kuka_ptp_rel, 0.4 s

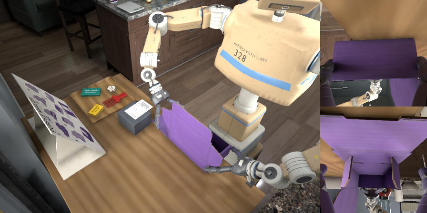R joints 87 39 -116 84 -24 31 -33, 441 -132 35, 0 75 -67, -100 0 0, 126, tips 0 -86 139, 0 85 140. L joints 84 44 -115 81 -18 40 -36, 441 154 43, 0 -83 -56, 100 0 0, 126, tips 0 79 143, 0 -74 146. Torso joints 553. Base. Camera 944 376 830, -46 -54 -71, -77 64 1

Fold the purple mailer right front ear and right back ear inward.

R: PTP_REL {A1 -3.59, A2 -1.33, A3 1.10, A4 -3.21, A5 3.06, A6 1.78, A7 -0.96}
R: GRIP(119.1)
R: SET_thumb({thumb_x 0.0, thumb_y 11.7, thumb_z 4.5})
R: SET_index({index_x 0.0, index_y -16.3, index_z 3.9})
L: PTP_REL {A1 0.02, A2 -0.03, A3 -0.01, A4 -0.17, A5 -0.02, A6 0.14, A7 -0.03}
L: GRIP(121.9)
